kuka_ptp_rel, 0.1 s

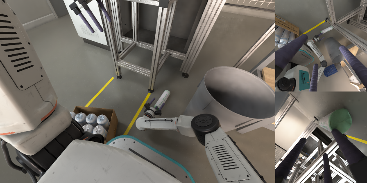R joints 64 -10 47 72 -36 113 7, 604 110 105, 97 -10 -22, -22 3 -97, 84. L joints 165 11 -36 86 56 -101 65, 532 466 657, 15 -40 -90, 95 -19 24, 103. Torso joints 146. Head 29 53. Camera 118 37 895, 52 29 -80, 48 -88 0

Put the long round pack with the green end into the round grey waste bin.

R: PTP_REL {A1 -0.21, A2 0.14, A3 -0.09, A4 -0.27, A5 -0.04, A6 -0.33, A7 0.30}
